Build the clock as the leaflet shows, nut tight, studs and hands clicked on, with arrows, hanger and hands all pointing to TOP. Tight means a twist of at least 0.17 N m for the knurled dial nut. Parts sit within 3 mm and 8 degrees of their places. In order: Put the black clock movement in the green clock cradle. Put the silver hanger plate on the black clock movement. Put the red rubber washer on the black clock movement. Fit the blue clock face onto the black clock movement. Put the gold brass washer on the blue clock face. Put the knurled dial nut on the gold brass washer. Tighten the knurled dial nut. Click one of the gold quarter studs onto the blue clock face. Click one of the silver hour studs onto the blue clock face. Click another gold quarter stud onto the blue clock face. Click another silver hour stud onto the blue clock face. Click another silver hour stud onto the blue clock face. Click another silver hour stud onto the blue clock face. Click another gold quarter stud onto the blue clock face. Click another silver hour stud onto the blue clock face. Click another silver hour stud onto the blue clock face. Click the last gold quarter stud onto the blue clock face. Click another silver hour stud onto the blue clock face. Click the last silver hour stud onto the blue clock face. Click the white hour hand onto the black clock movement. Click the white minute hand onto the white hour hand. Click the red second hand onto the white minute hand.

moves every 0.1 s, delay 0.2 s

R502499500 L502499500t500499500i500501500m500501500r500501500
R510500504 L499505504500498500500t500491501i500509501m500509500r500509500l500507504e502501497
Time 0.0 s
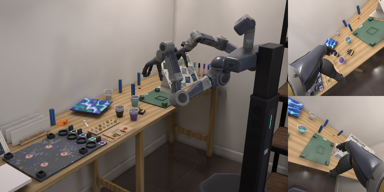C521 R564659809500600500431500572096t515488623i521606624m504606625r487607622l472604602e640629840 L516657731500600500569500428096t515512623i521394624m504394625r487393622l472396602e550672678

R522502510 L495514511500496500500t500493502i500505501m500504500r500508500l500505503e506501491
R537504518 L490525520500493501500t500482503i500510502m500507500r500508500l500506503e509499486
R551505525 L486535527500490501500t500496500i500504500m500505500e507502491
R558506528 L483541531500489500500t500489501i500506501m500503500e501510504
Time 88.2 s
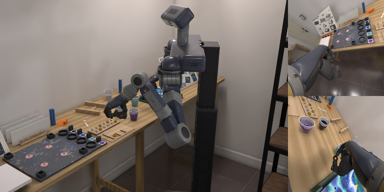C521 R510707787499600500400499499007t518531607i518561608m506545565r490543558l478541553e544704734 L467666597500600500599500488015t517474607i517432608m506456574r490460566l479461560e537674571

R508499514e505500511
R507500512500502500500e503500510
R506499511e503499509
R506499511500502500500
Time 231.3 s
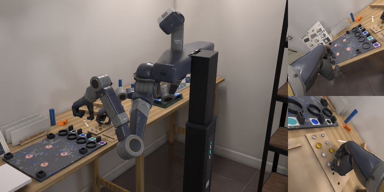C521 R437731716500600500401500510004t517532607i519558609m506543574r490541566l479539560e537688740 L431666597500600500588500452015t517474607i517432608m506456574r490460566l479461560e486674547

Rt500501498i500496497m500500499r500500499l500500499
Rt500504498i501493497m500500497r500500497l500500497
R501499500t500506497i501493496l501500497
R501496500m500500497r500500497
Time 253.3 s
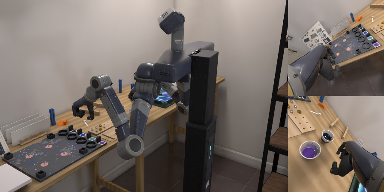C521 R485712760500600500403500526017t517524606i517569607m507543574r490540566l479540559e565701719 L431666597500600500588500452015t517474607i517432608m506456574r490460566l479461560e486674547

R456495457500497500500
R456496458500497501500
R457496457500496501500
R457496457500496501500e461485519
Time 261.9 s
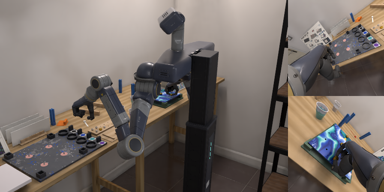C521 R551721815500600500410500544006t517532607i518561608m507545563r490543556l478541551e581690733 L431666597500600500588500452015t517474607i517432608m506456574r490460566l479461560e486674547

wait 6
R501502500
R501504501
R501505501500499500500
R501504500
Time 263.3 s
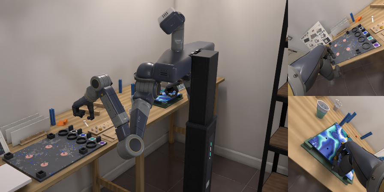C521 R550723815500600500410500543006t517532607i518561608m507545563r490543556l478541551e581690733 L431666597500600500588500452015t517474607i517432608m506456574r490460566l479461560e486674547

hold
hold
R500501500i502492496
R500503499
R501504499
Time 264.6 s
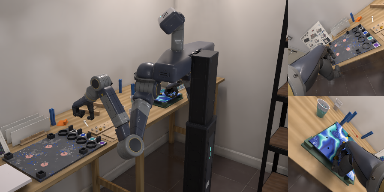C521 R550725815500600500410500543007t517532606i519561608m507545563r490543556l478541551e580690733 L431666597500600500588500452015t517474607i517432608m506456574r490460566l479461560e486674547

R495476493t500496500i500504500
R480480479500499500500t500498499i499504500m500499504r500498502l500499502
R464489464500498500500m500498507r500498506l501498505e480519479
R457493456500498500500m500498507r500500505l500499504
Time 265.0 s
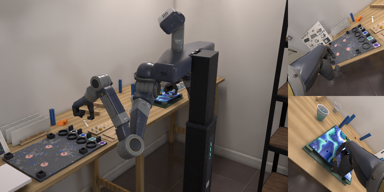C521 R548718813500600500410500543013t517527607i519565608m507545563r490542556l478541551e582690733 L431666597500600500588500452015t517474607i517432608m506456574r490460566l479461560e486674547

R457494454500498500500m500500506r500500503
R457495455499498500500m499501504r500500502l500500502
R457496456499498500500
R457496455m500500502r500500502
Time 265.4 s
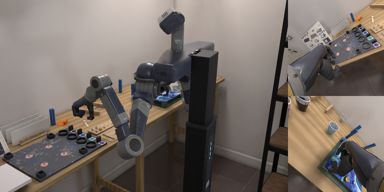C521 R529715793500600500409500540013t517527607i518567608m507543572r490541562l478540555e573698722 L431666597500600500588500452015t517474607i517432608m506456574r490460566l479461560e486674547

R457496455500498500500r500500502l500500502
R456496455500497500500r500500502
R456496455r500500502
R457495456499498501500l501500501
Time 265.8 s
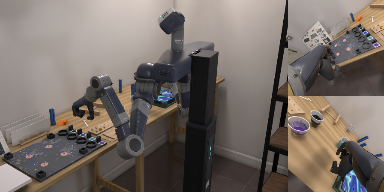C521 R509713774501600500407501538014t517527607i518567608m506543574r490541564l478540558e565703711 L431666597500600500588500452015t517474607i517432608m506456574r490460566l479461560e486674547

R457495456r500499501e497501494
R457496456500498500500
R457496456500498500500
R457495456500498501500
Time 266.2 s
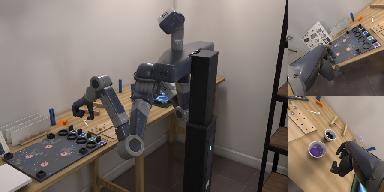C521 R489711754501600500407501536014t517527606i518567608m506543574r490540566l479540559e561704705 L431666597500600500588500452015t517474607i517432608m506456574r490460566l479461560e486674547

R457495456500498501500
R457496456500498501500
R457496456499498501500e473488538
R457495455499498501500
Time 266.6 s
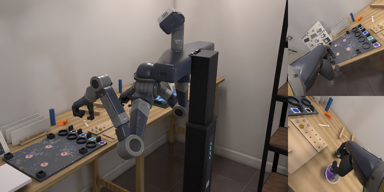C521 R469710734501600500405501532014t517527606i518567608m506543574r490540566l479540559e558703713 L431666597500600500588500452015t517474607i517432608m506456574r490460566l479461560e486674547

R458496456
R459503457500498500500
R462512460
R473524472499499501500
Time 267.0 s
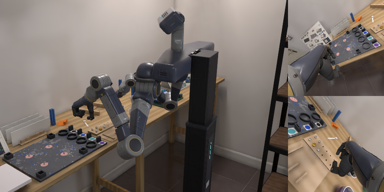C521 R452708716501600500405501530014t517527606i518567608m506543574r490540566l479540559e542697728 L431666597500600500588500452015t517474607i517432608m506456574r490460566l479461560e486674547

R486534486499499501500e500504493
R496533496499499501500e509506495
R501524501
R502513501
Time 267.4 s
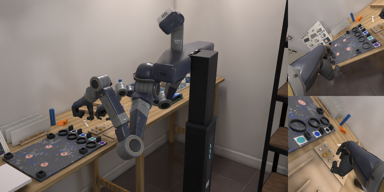C521 R439720703501600500404501528014t517527606i518567608m506543574r490540566l479540559e532694727 L431666597500600500588500452015t517474607i517432608m506456574r490460566l479461560e486674547

R502504501
hold
hold
hold
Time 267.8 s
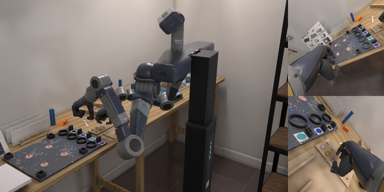C521 R439725703500600500404501527014t517527606i518567608m506543574r490540566l479540559e534696725 L431666597500600500588500452015t517474607i517432608m506456574r490460566l479461560e486674547

hold
hold
R502499502
hold
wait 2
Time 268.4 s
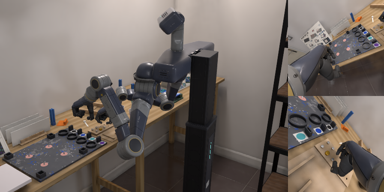C521 R439725704500600500404500527014t517527606i518567608m506543574r490540566l479540559e535696725 L431666597500600500588500452015t517474607i517432608m506456574r490460566l479461560e486674547

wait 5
R501508500
R501516500
R501516500500500501500
R501511500
R501506501
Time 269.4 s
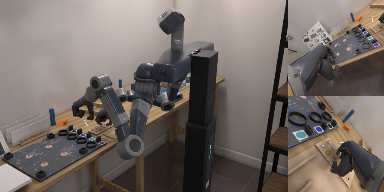C521 R439728704500600500404501527014t517527606i518567608m506543574r490540566l479540559e536697724 L431666597500600500588500452015t517474607i517432608m506456574r490460566l479461560e486674547

hold
hold
hold
Rt500505500i500495500
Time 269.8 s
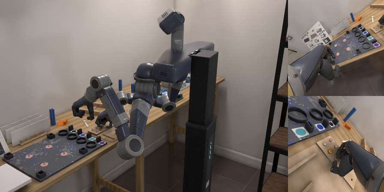C521 R439732704500600500404500527014t517527606i518567608m506543574r490540566l479540559e537697723 L431666597500600500588500452015t517474607i517432608m506456574r490460566l479461560e486674547

hold
Ri500495500
Rt500502500i500495500
Ri500495500
Rt501502500i501495500
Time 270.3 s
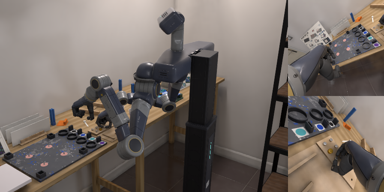C521 R439732704500600500404500527006t517532607i518562608m507543574r490540566l479540559e537698723 L431666597500600500588500452015t517474607i517432608m506456574r490460566l479461560e486674547

Rt500503500i501494500
Rt500500499i500499499
Rt500502498i500497497m500500499r500500499
Rt501505497i501495496m500500497r500500497l500500497
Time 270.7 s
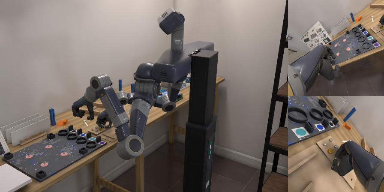C521 R439731704499600500404500527002t517533607i519557609m507543574r490540566l479540559e537698723 L431666597500600500588500452015t517474607i517432608m506456574r490460566l479461560e486674547

R501498500
R501495500t500505498i501493497m500500497r500500497
R501487500m500500497r500500497l501501498
R502475500t500505498m500500497r500500497l501501498
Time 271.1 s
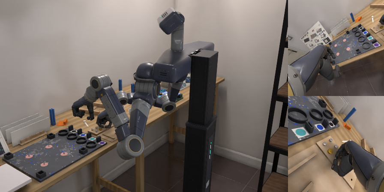C521 R439731704500600500404500527002t518534606i519557608m507544572r490540563l479540557e537697723 L431666597500600500588500452015t517474607i517432608m506456574r490460566l479461560e486674547

R505462504m500500497r500500497l500501498
R511450511500501500500e489490515
R522454522500502499500m500500497r500501497l500500498e501493515
R535469535500502499500e521502507
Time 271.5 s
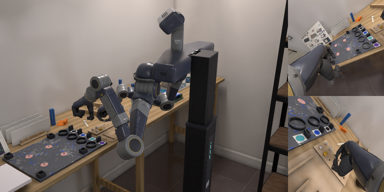C521 R440718705499600500404499528002t517534606i518557608m507544568r491540560l479541554e535696725 L431666597500600500588500452015t517474607i517432608m506456574r490460566l479461560e486674547

R543485543500502500500m500500497l500501498e537511496
R546497547500502500500r499501499e544515485
R547504548500502499500e542515475
R546506547500502499500m500501498r499501499l500500499e535512468
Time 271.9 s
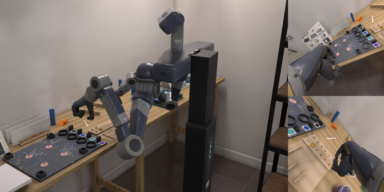C521 R456706720499600500405499531002t517534606i518557608m507544565r491541557l479541552e543697728 L431666597500600500588500452015t517474607i517432608m506456574r490460566l479461560e486674547

R546506547500502499500e526509466
R546505547501502500500e517507470
R546505547501502500500r500502499e511505478
R546505547500502499500e507501488
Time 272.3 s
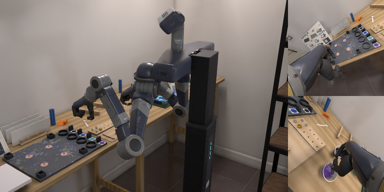C521 R476708741499600500406500534002t517534606i518557608m507545563r490542556l478542551e559702714 L431666597500600500588500452015t517474607i517432608m506456574r490460566l479461560e486674547

R546506547500502499500e506499497
R546506547500502499500
R546505547500502500500
R546504547500502500500
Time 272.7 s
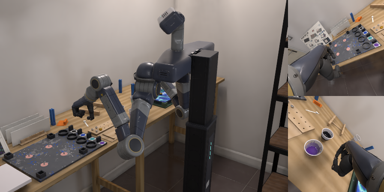C521 R496711762499600500407499536002t517534606i518557608m507545562r490543556l478542551e562703708 L431666597500600500588500452015t517474607i517432608m506456574r490460566l479461560e486674547

R546505546500503499500
R546505546e517491523
R546504546501502500500e519489525
R546504546501503500500e518487525
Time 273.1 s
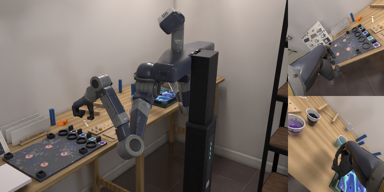C521 R516713783500600500408500540002t517534606i518557608m507545562r490543556l478542551e567701715 L431666597500600500588500452015t517474607i517432608m506456574r490460566l479461560e486674547

R542505542e516486524
R537506537500502500500
R527509527
R514515513
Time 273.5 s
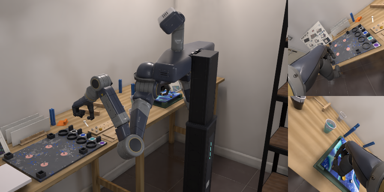C521 R535716803500600500409500542002t517534606i518557608m507545562r490543556l478542551e575696726 L431666597500600500588500452015t517474607i517432608m506456574r490460566l479461560e486674547

R505514504
R501507500
hold
hold
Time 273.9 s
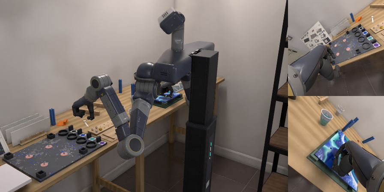C521 R541721808500600500410500543002t517534606i518557608m507545562r490543556l478542551e577694729 L431666597500600500588500452015t517474607i517432608m506456574r490460566l479461560e486674547

hold
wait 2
R500499498
hold
hold
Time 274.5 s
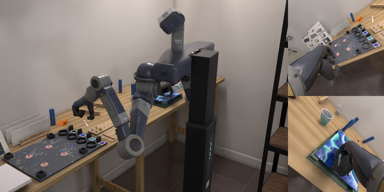C521 R540721808500600500410500543002t517534606i518557608m507545562r490543556l478542551e577694729 L431666597500600500588500452015t517474607i517432608m506456574r490460566l479461560e486674547

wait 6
R501502499
R502504499500501500500
R502504500
R501503500
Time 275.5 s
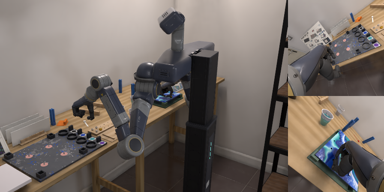C521 R540721808500600500410500543002t517534606i518557608m507545562r490543556l478542551e577694728 L431666597500600500588500452015t517474607i517432608m506456574r490460566l479461560e486674547

R500503499
R501503499
hold
hold
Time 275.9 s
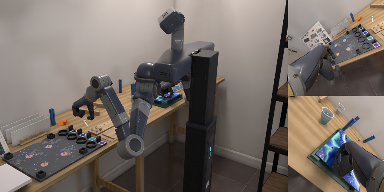C521 R540723808500600500410500544002t517534606i518557608m507545562r490543556l478542551e576695728 L431666597500600500588500452015t517474607i517432608m506456574r490460566l479461560e486674547

hold
R500502499
R500504499
R501504500
R501503500
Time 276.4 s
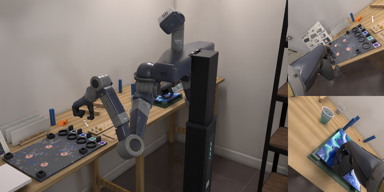C521 R541724808500600500410500544002t517534606i518557608m507545562r490543556l478542551e576695727 L431666597500600500588500452015t517474607i517432608m506456574r490460566l479461560e486674547

hold
hold
R500501500t500503499i501496498
R500499500t500500501i500499500
Rt500498500i500502500
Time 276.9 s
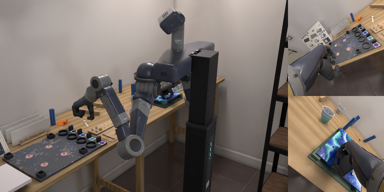C521 R541725808500600500410500544002t518534606i518557608m507545562r490543556l478542551e576695727 L431666597500600500588500452015t517474607i517432608m506456574r490460566l479461560e486674547

R500497499t500497500i500503500
R499486498t500496499i499504499
R495476494500499500500t500493501i499508500m500499503r500499502l500499501
R480480480500496500500t500497500i499507500m500499507r500496504l501497503
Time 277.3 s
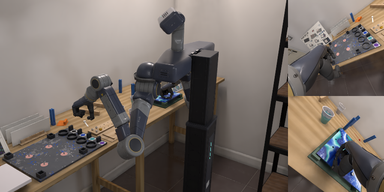C521 R540724808500600500410500544005t518531607i518558608m507545562r490543556l478542551e576695727 L431666597500600500588500452015t517474607i517432608m506456574r490460566l479461560e486674547

R464489465500495500500m500498507r500499505l501498505e492510485
R456494458500495500500m500500506r500499503e488512480
R455494457500494501500m499500505r500501505l500500502e486511480
R455495457500494501500l500500502
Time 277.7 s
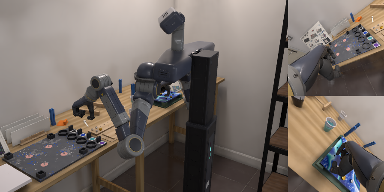C521 R531717800500600500408500540013t517527607i517566608m507543569r490540559l479539554e574697725 L431666597500600500588500452015t517474607i517432608m506456574r490460566l479461560e486674547

R455496458500494500500
R455496458499494500500m500501501r500500502l501500502
R456495458499495500500
R456495458500495500500r500499501l500500502
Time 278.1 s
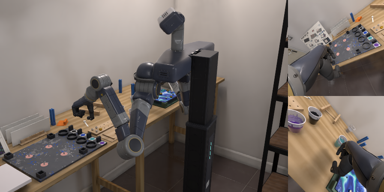C521 R511715781500600501405500531013t518527607i517567608m506543573r490541564l478539557e568701717 L431666597500600500588500452015t517474607i517432608m506456574r490460566l479461560e486674547

R456496458500494501500m500500501r500499501e493501498
R455496458500494501500l500500501e494499505
R456495458500494500500e492498511
R456495458500494501500e489496517
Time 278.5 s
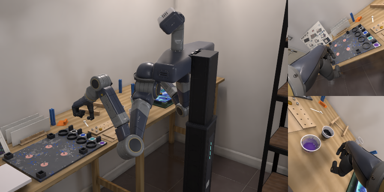C521 R490713762500600500403500523013t518527607i517567608m506544574r490541566l478539559e563702714 L431666597500600500588500452015t517474607i517432608m506456574r490460566l479461560e486674547

R455496458500495501500
R455496458500495501500
R456495458500494501500
R456495458499494501500
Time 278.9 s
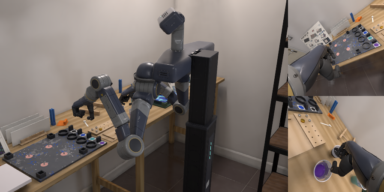C521 R470711743500600501401500515013t518527607i517567608m506543574r490540566l478539559e558700721 L431666597500600500588500452015t517474607i517432608m506456574r490460566l479461560e486674547

R456495458499495500500
R456495459500495501500e457482518
R456497459500494501500e456481512
R457503460500494501500e458483502
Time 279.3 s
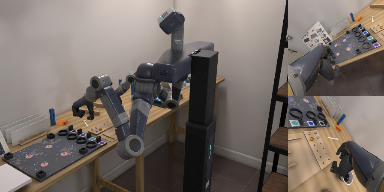C521 R450709724501600500400501506013t518527607i517567608m506543574r490540566l478539559e543695732 L431666597500600500588500452015t517474607i517432608m506456574r490460566l479461560e486674547

R460512464500495501500e464487494
R473525475499496501500e481495491
R486534488499496501500e497504492
R496531497
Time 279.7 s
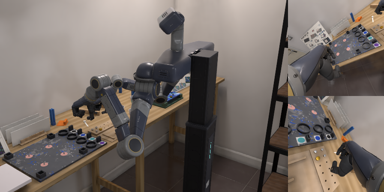C521 R430711706501600501400501497013t518527607i517567608m506543574r490540566l478539559e524687734 L431666597500600500588500452015t517474607i517432608m506456574r490460566l479461560e486674547

R501524501500499501500
R502513502
hold
hold
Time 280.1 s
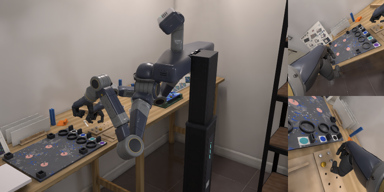C521 R426724702500600500400500493013t518527607i517567608m506543574r490540566l478539559e524689731 L431666597500600500588500452015t517474607i517432608m506456574r490460566l479461560e486674547

hold
R501499501
hold
R501499502
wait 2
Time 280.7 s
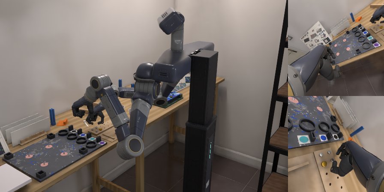C521 R426725702500600500400500493013t518527607i517567608m506543574r490540566l478539559e525690730 L431666597500600500588500452015t517474607i517432608m506456574r490460566l479461560e486674547

hold
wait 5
R503507499
R504515498499499500500
R503515499
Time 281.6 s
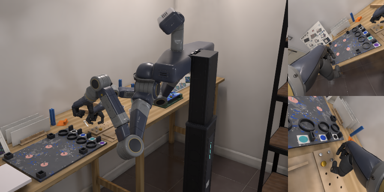C521 R426725703500600500400500493013t518527607i517567608m506543574r490540566l478539559e525690730 L431666597500600500588500452015t517474607i517432608m506456574r490460566l479461560e486674547

R502511500500500500500
R502506501
hold
hold
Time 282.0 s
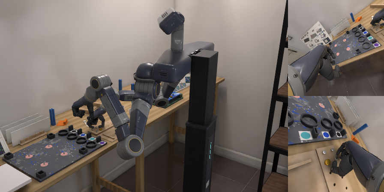C521 R427731702500600500400500493013t518527607i517567608m506543574r490540566l478539559e527691729 L431666597500600500588500452015t517474607i517432608m506456574r490460566l479461560e486674547

R501499500
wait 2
Rt500505500i501495500
hold
Ri501495500
Rt500502500i500495500
